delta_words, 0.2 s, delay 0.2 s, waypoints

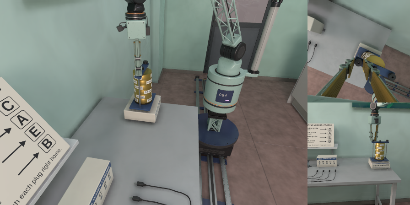R -77 374 867, 0 100 0, -9 0 100, 37. Base. Camera 701, 0 55 83, 100 0 0

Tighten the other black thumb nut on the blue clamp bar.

R right 0 ccw 21 close 25 B501500500
